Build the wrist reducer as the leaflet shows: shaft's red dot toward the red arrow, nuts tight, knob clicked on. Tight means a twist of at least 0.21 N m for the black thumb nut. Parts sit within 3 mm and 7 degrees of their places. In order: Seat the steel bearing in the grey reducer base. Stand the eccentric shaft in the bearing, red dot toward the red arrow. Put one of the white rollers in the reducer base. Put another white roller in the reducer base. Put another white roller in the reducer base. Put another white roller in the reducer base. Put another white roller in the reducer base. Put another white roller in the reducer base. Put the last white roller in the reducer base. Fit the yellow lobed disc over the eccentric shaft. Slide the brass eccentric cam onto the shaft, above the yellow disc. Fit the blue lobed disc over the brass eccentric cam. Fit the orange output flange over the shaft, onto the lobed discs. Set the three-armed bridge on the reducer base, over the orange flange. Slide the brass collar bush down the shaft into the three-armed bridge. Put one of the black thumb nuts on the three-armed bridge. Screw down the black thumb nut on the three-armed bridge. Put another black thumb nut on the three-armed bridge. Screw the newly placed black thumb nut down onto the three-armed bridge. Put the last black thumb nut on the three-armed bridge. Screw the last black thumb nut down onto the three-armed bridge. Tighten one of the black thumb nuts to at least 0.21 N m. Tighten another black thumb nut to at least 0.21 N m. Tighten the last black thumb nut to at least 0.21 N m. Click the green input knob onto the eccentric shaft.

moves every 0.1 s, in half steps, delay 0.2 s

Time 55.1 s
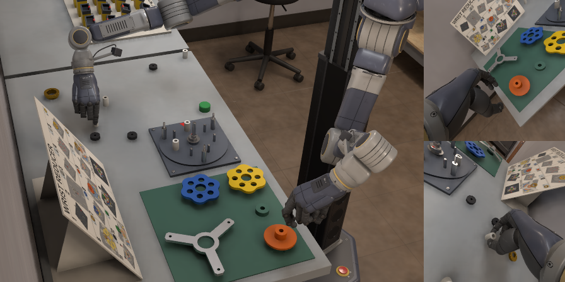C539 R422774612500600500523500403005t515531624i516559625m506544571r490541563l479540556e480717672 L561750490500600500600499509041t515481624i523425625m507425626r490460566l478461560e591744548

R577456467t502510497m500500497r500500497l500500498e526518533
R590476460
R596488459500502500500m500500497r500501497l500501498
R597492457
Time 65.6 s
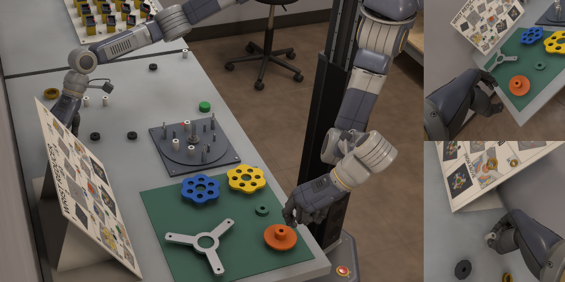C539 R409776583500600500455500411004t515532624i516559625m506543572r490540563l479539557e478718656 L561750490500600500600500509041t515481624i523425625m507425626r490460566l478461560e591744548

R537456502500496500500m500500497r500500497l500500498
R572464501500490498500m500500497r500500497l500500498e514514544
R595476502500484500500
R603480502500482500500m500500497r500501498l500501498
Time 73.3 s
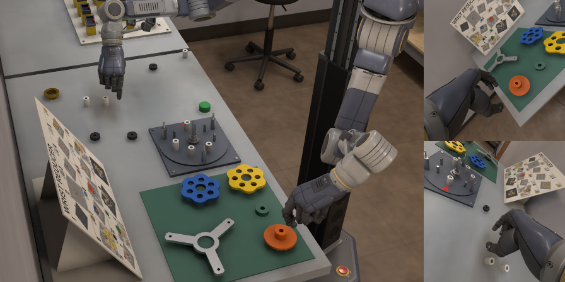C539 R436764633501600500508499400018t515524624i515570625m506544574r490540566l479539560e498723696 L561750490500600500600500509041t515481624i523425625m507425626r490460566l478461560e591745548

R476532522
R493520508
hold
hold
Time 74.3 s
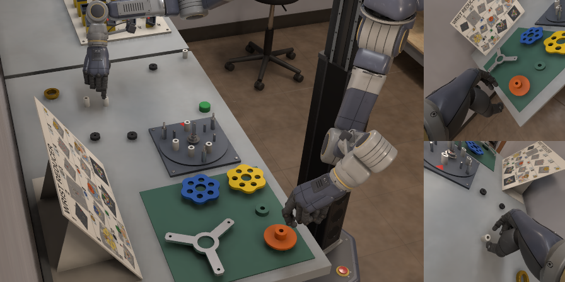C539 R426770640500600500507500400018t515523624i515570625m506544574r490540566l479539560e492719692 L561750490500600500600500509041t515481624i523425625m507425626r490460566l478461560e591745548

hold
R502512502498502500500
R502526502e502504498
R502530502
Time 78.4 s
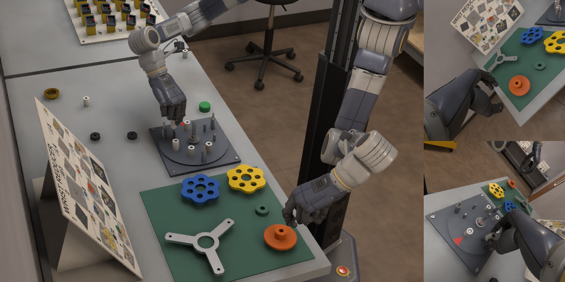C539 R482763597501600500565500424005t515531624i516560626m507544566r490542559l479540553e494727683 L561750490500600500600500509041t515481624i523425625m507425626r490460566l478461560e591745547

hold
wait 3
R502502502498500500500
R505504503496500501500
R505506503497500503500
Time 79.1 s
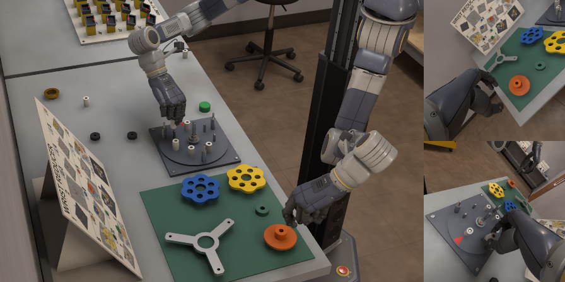C539 R482763598500600500565500424005t515531624i516560625m507544566r490542559l479540553e494728683 L561750490500600500600500509041t515481624i523425625m507425626r490460566l478461560e591745548

R504508501
R502510502
R502510502e498498500
R502510502
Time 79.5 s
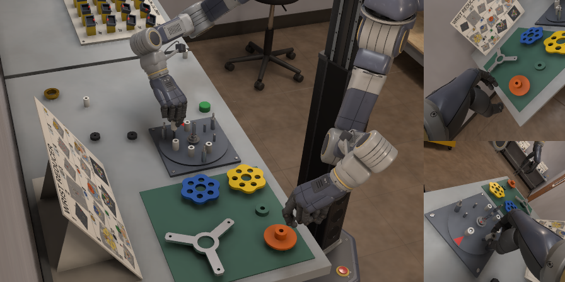C539 R482765598499600498565499424005t515531624i516560625m507544566r490542559l479540553e496729684 L562750490500600500600500509041t515481624i523425625m507425626r490460566l478461560e591745547

R500508502
R502508502
R502508502
R502510502
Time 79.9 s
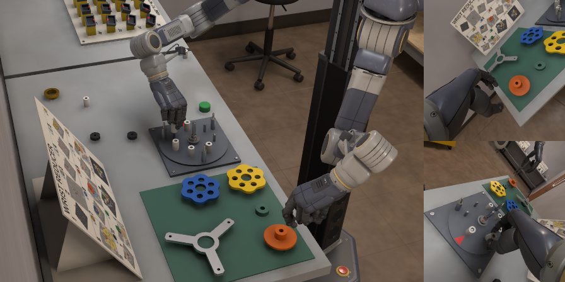C539 R482767598499600498564499424005t515531624i516560625m507544566r490542559l479540553e496729684 L561750490500600500600500509041t515481624i523425625m507425626r490460566l478461560e591745547

R502510500
R500508500
R500508502
R502510502
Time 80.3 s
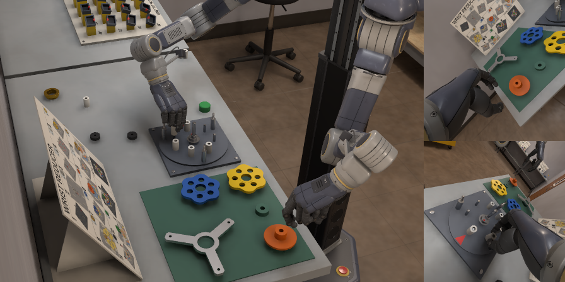C539 R482769598499600498565499424005t515531624i516560625m507544566r490542559l479540553e497730684 L561750490500600500600500509041t515481624i523425625m507425626r490460566l478461560e591745547

R502510502
R500508502
R500508502
R502506502
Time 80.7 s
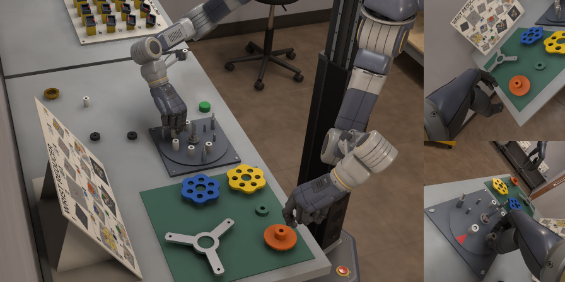C539 R482772598499600498565499424005t515531624i516560625m507544566r490542559l479540553e498731684 L561750490500600500600500509041t515481624i523425625m507425626r490460566l478461560e591745547

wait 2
Rt500504499i500496499m500500501
Rt500501500i500499500m500500501
R500498502t500499500i500501500m500500499
Rt500498500i500502500m500500499
R502498500t500497500i500503500
R502492502t500495500i499504500
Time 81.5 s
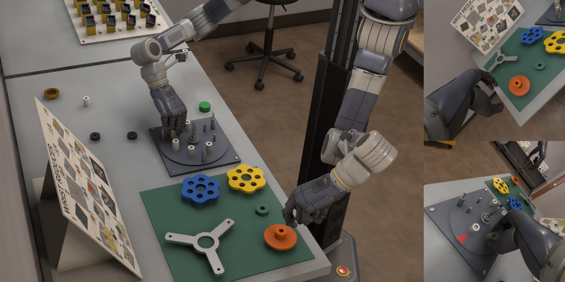C539 R482773598499600498565499424007t515530625i515562626m507544566r490542559l479540553e498731684 L561750490500600500600500509041t515481624i523425625m507425626r490460566l478461560e591745547

R500470502t500494500i499508500m500500502r500500502l500500502
R493448506m500501504r500500503l500500503
R469434519500508500500m500500504r500501503l500500503e474470512
R442432535500516498500m499501504r500500502l500500503e476464522
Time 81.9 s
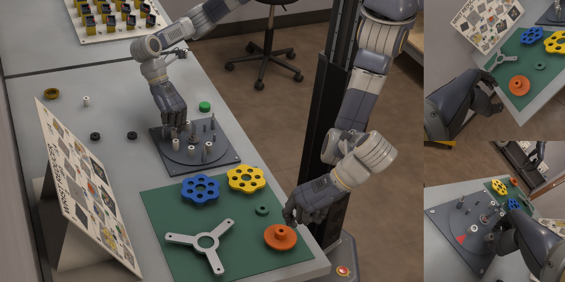C539 R482768598499600498565499424016t515525625i515568626m507544567r490542560l479540554e497730684 L561750490500600500600500509041t515481624i523425625m507425626r490460566l478461560e591745547

R415460551500526498500m499500502r500500502e489474523
R397494561500534500500m500500502e501484522
R391512564502538500500m500500502r500499501l500500501e502488520
R391516562502540500500m500500502r500499501e499488515
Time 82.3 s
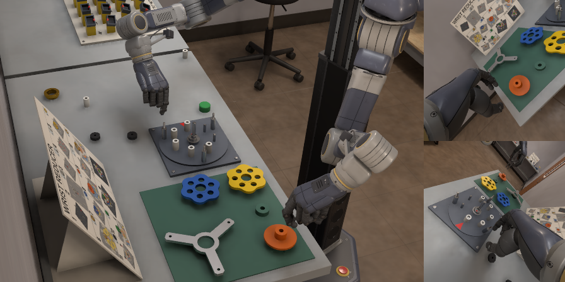C539 R467758607500600498552498415019t515523624i515571626m506544571r490542563l478540558e494724688 L561750489500600500600500509041t515481624i523425625m507425626r490460566l478461560e591744548

R391518562502542500500m500500502r500499501l500499501e494488510
R391516564502542502500r500499501e489484504
R391516562500542502500r500499501e484482499
R391514562500540502500m500500501r500499501l501500501e476478491
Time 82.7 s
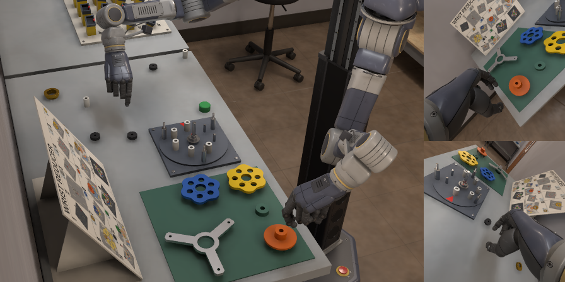C539 R442761621501600499523499403019t515523624i515571626m506544573r490541564l478540559e493721691 L561750490500600500600500509041t515481624i523425625m507425626r490460566l478461560e591745547

R396516559502534502500e468474484
R405516553502526502500r500500501e462470477
R436524536500518502500e473482477
R469530517
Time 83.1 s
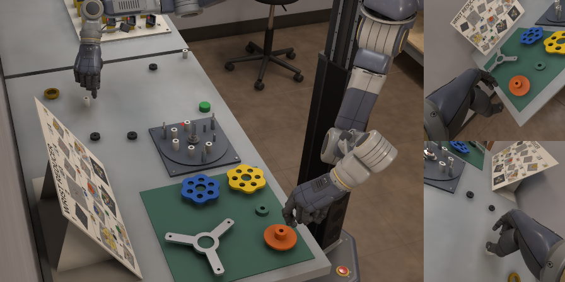C539 R418765635501600500495500400019t515523624i515571626m506544574r490540566l479539560e488717690 L561750490500600500600500509041t515481624i523425625m507425626r490460566l478461560e591744548

R493520506500502502500
hold
R502498500
hold
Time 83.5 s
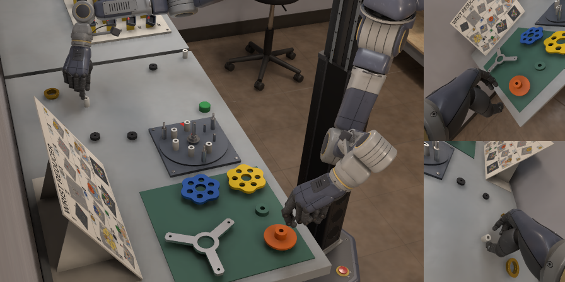C539 R412770639500600499489499401019t515523624i515571626m506544574r490540566l479539560e484714686 L561750490500600500600500509041t515481624i523425625m507425626r490460566l478461560e591744548

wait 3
R504498499
hold
R504498499
hold
hold
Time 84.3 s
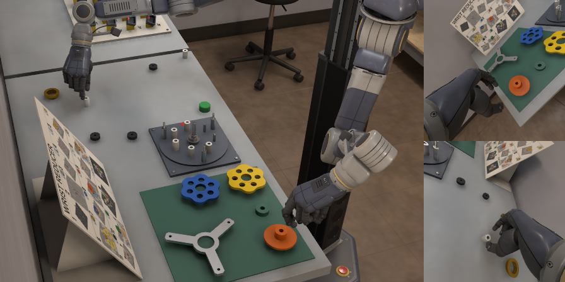C539 R412770639500600499489499401019t515523624i515571626m506544574r490540566l479539560e484714686 L561750490500600500600500509041t515481624i523425625m507425626r490460566l478461560e591744548

R502512502
R502524502502502500500
R502528502
R502524502
R504514499
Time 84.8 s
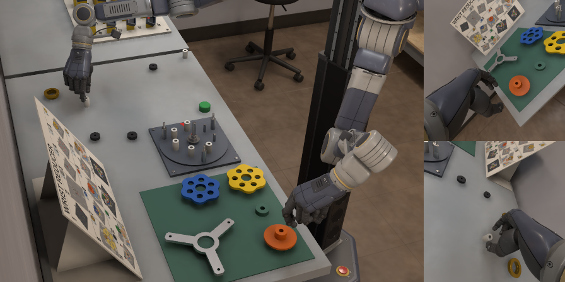C539 R412773639500600500488500401019t515523624i515571626m506544574r490540566l479539560e484715685 L561750490500600500600500509041t515481624i523425625m507425626r490460566l478461560e591744548

hold
hold
hold
Rt500505500i500494500
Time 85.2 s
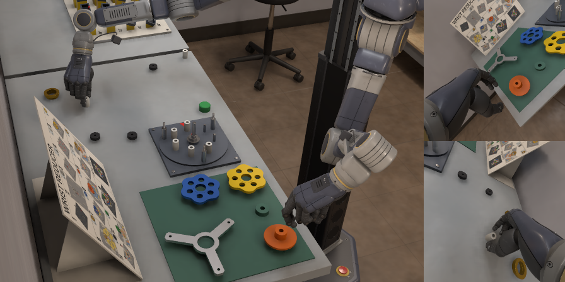C539 R412777639500600500488500401019t515523624i515571626m506544574r490540566l479539560e485716684 L561750490500600500600500509041t515481624i523425625m507425626r490460566l478461560e591744548

Ri500493500
Rt500505500i501493500
Rt500505500i501493500
Rt500504500i501493500
Rt500504500i501493500
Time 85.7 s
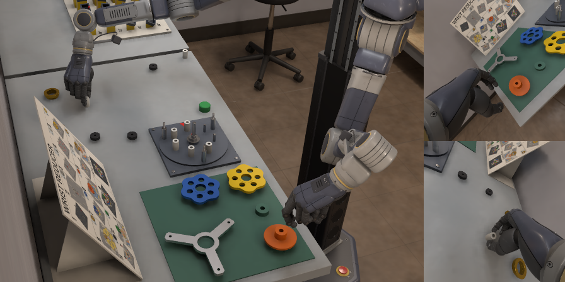C539 R412777639500600500488500401011t515528624i515564626m506544574r490540566l479539560e485716684 L561750490500600500600500509041t515481624i523425625m507425626r490460566l478461560e591744548

R502494500t500502499i500496498
R510474498500498500500t501507498i501493497m500500498r500500499l500500498
R523456495500494500500t501512496i502490496m500500497r500500497
R555460482500486500500t501513496i502489496m500500497l501500497
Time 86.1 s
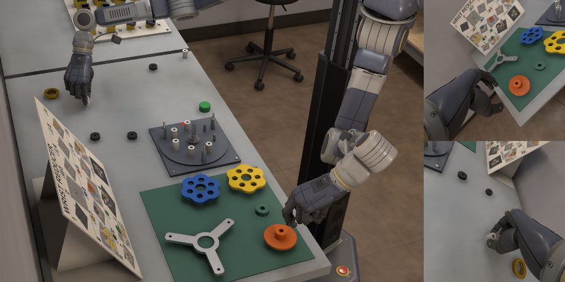C539 R412776639500600500488500401006t515530625i516559626m506544574r490540566l479539560e485716684 L561750490500600500600500509041t515481624i523425625m507425626r490460566l478461560e591744548

R588474471500478500500m500500497r500500497e538522535
R602482468500474500500t501511497m500500497r500500497l501500497e542524532
R603486466500470500500m500500497r500500497e539524520
R605488463500468498500m500500497r500500497l500500498e533522511
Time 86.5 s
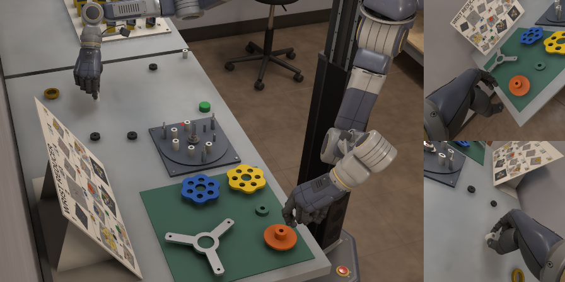C539 R423769635500600501498501400005t515532624i516559625m506544571r490540563l479539557e490719690 L561750490501600500600499509041t515481624i523425625m507425626r490460566l478461560e591745548

R605488465500466498500m500500497r500500497l500500498e528520508
R603488466500464498500e524516505
R601488466500462498500m500500497r500501498l500501498e517514502
R601488466500462498500e514512499
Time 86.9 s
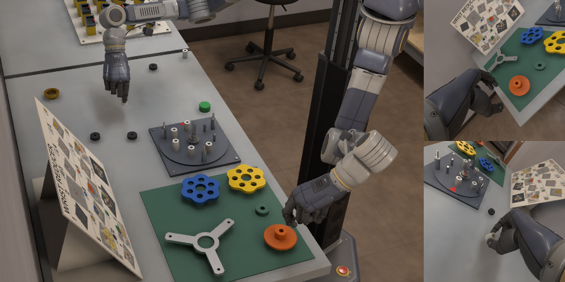C539 R445766627499600501522501402005t515532624i516559625m507544567r491540559l479540554e499724694 L561750490500600500600500509041t515481624i523425625m507425626r490460566l478461560e591744548

R601488466500464498500e512512497
R603488466500464500500m500501498r499501499l500501499e509510494
R603488467500464500500e504510491
R603486467500466498500e501510487
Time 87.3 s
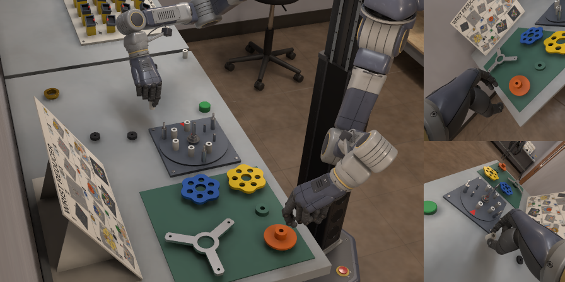C539 R467763619500600500548501412005t515532624i516559625m507544564r491541558l479541552e503727694 L561750490500600500600500509041t515481624i523425625m507425626r490460566l478461560e591744548

R603488466500470498500r500501499e499512484
R597488467500474498500
R590492470500478498500
R563508480500486500500
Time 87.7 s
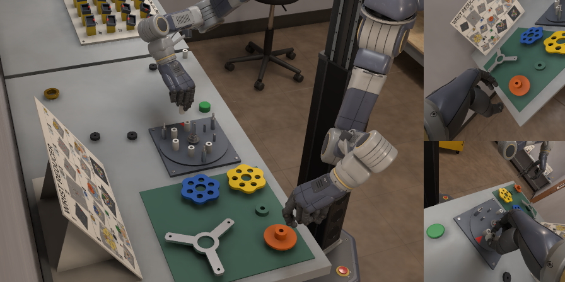C539 R490761611499600500569501428005t515532624i516559625m507545563r490542557l478541551e504730692 L561750490500600500600500509041t515481624i523425625m507425626r490460566l478461560e591745548

R533522491500494500500
R512516497500498498500
hold
R502500502
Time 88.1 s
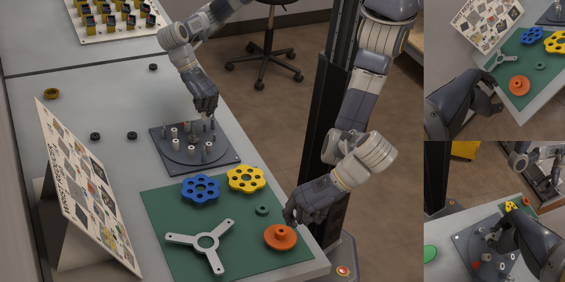C539 R504762606499600501577501436005t515532624i516559625m507545563r490542556l478541551e505732689 L562750489500600500600500509041t515481624i523425625m507425626r490460566l478461560e591745547

hold
hold
R500502500498500500500
R502506500497500503500
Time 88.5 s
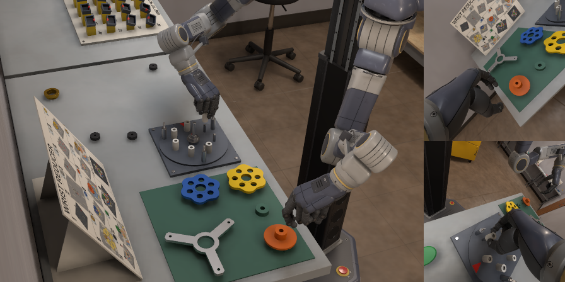C539 R504763606500600501577500436005t515532624i516559625m507545563r490542556l478541551e505733689 L561750490500600500600500509041t515481624i523425625m507425626r490460566l478461560e591745547

R502508502
R502508502
R500510502
R500510502
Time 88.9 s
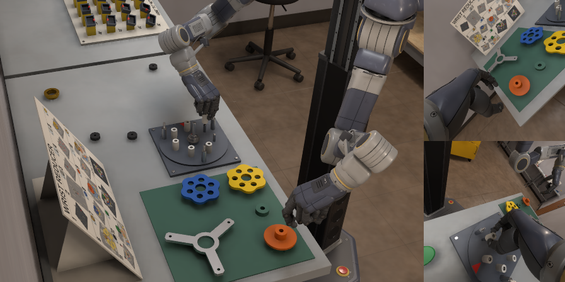C539 R504764606499600499577500436005t515532624i516559625m507545563r490542556l478541551e507733689 L561750490500600500600500509041t515481624i523425625m507425626r490460566l478461560e591745547

R502508502
R502508502
R502510502
R502510502
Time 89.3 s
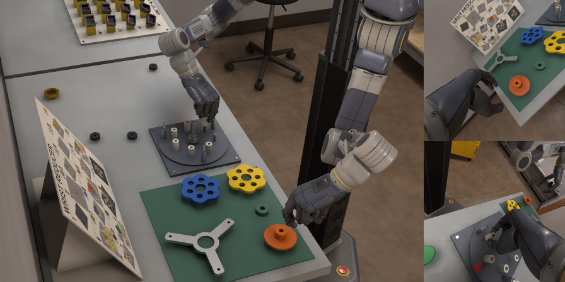C539 R504766606499600499577500436005t515532624i516559625m507545563r490542556l478541551e508734690 L561750489500600500600500509041t515481624i523425625m507425626r490460566l478461560e591745547

R500508502
R500508502
R500510502
R500510502
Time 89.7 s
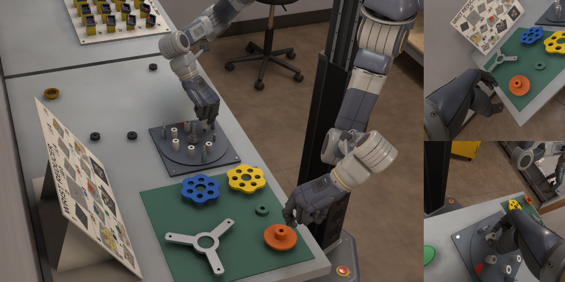C539 R504769606499600499577500436005t515532624i516559625m507545563r490542556l478541551e508734690 L561750489500600500600500509041t515481624i523425625m507425626r490460566l478461560e591745547

R502508502
R502508502
R500510502
R500508502
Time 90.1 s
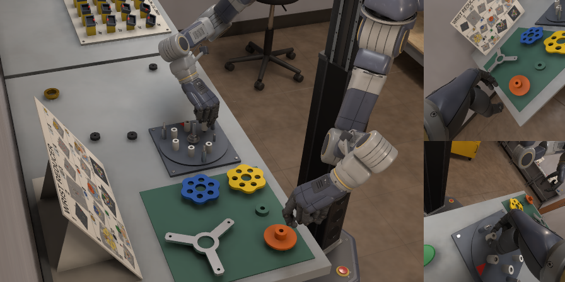C539 R504771606499600499577500436005t515532624i516559625m507545563r490542556l478541551e509735690 L562750489500600500600500509041t515481624i523425625m507425626r490460566l478461560e591745547

R502504502
R502502502
hold
hold
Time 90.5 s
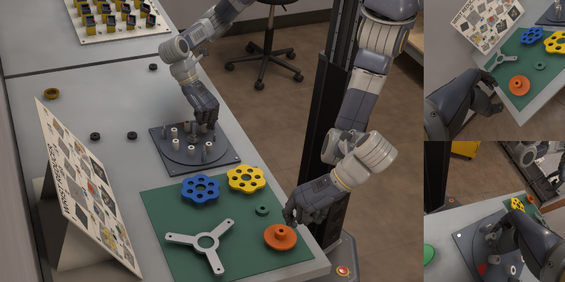C539 R504773606499600499577500436005t515532624i516559625m507545563r490542556l478541551e510735690 L562750489500600500600500509041t515481624i523425625m507425626r490460566l478461560e591745547

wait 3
R501500504
hold
hold
Rt502509498i501492498r500501500
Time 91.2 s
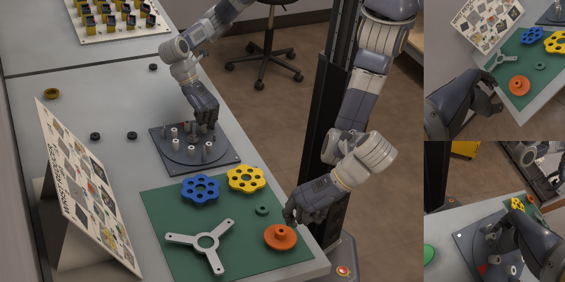C539 R504773606499600499577500436005t515532624i516559625m507545563r490542556l478541551e510735690 L561750489500600500600500509041t515481624i523425625m507425626r490460566l478461560e591745547

R500498502t500503499i500497499
Rt500499500i500501500r500499500
Rt500497500i500501500r500499500
R502498502t500497500i500503500
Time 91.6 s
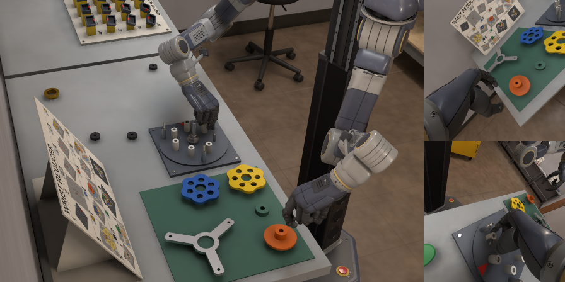C539 R504773606499600499577500436006t515532624i516560626m507545563r490543556l478541551e510735690 L562750489500600500600500509041t515481624i523425625m507425626r490460566l478461560e591745547

R500492502t500496500i500504500
R497472505500502500500t500494500i499508499m500498503r500500503l500499501
R488456511500508500500i499507500m500499504r500499504l500498505
R453458529498526500500m500499507r500499507l500499504
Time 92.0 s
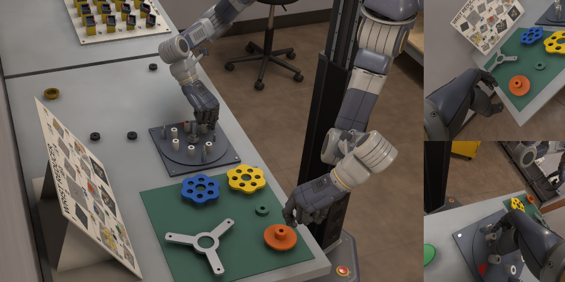C539 R504772606499600499577500436011t515528624i516563626m507545563r490542556l478541551e510735690 L561750490500600500600500509041t515481624i523425625m507425626r490460566l478461560e591745547

R419466550500546500500m500500506
R401474562500560500500m499501504r500500504l500500502
R395478565500566500500m500500502e534490534
R397480565500572500500m500500502r500500502l500500502e530492526
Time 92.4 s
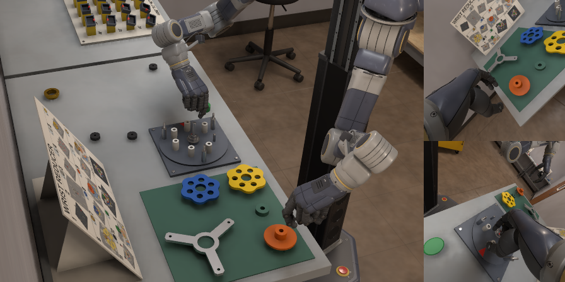C539 R494763612499600499563500422018t515524624i515570626m507544570r490541563l478540556e512733695 L561750489500600500600500509041t515481624i523425625m507425626r490460566l478461560e591745547

R401482564500576500500m500500502e530498518
R410484568500576500500m500500502l501500502e531502512
R421486572500574500500l501499502e535504509
R439488570500568502500m500500501e542532475
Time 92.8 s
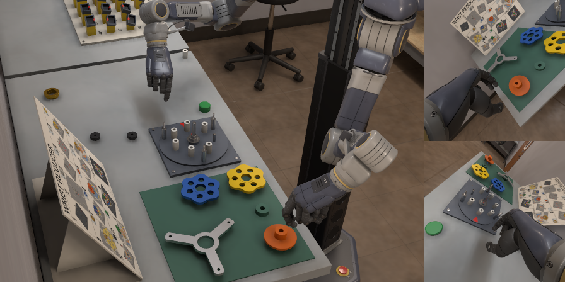C539 R471759627499600499513499401019t514523624i515571626m507544572r490541566l478540558e519732700 L561750490500600500600500509041t515481624i523425625m507425626r490460566l478461560e591744548

R458492570500560502500e544562431
R471496574500560500500e543568405
R484500587502568500500e542560393
R501504598502574500500e542548391
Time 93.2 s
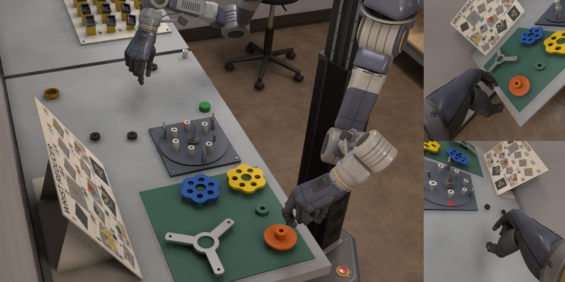C539 R457756643499600499461499408019t514523624i515571626m507544574r490541566l479539560e528739694 L561750490500600500600500509041t515481624i523425625m507425626r490460566l478461560e591745548

R518508603502576500500e540536391
R532510602502576500500e535524394
R544514599502576500500e530514403
R552516599502576498500e529506416
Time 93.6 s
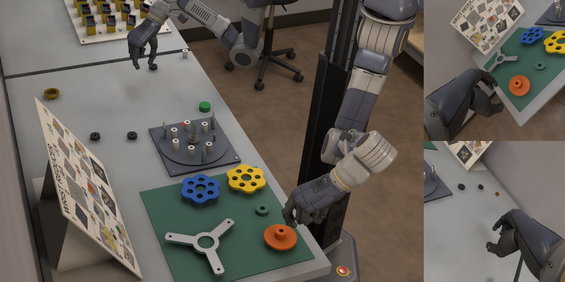C539 R456757664499600499418499442019t514523624i515571626m507544574r490541566l479539560e537749671 L561750490500600500600500509041t515481624i523425625m507425626r490460566l478461560e591744548

R558516600502576498500
R563518603502574498500
R566518607502574500500
R566518607502568500500e516498478
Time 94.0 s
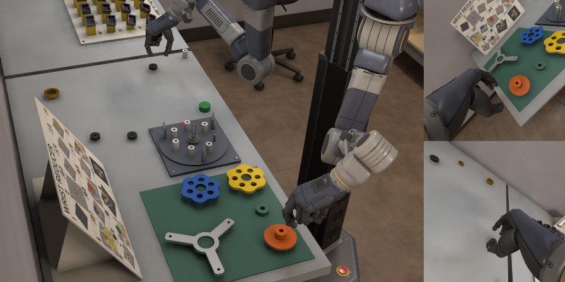C539 R467761686499600499400499498019t514523624i515571626m507544574r490541566l479539560e544751652 L561750489500600500600500509041t515481624i523425625m507425626r490460566l478461560e591744548

R563518603502560498500
R557522594502552498500
R537530558502530500500
R516530525502512500500
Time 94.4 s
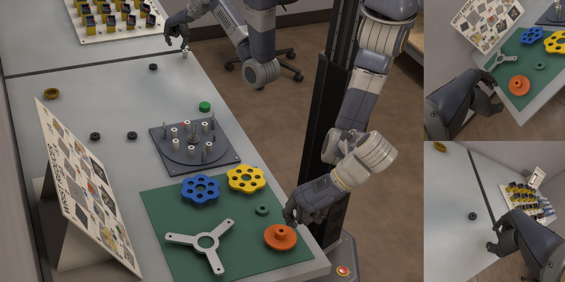C539 R481765709500600499412500547019t515523624i515571626m507544574r490541566l479539560e546751647 L562750489500600500600500509041t515481624i523425625m507425626r490460566l478461560e591744548

R506516509
R502504502
hold
R500500500500500500500
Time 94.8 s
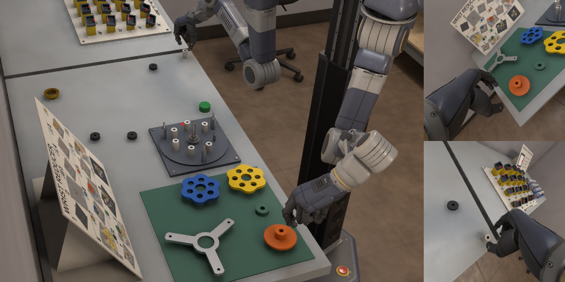C539 R486770717500600500420500560019t515523624i515571626m507544574r490541566l479539560e547751646 L561750490500600500600500509041t515481624i523425625m507425626r490460566l478461560e591744547

hold
hold
R500512500
R500526500
R502530500
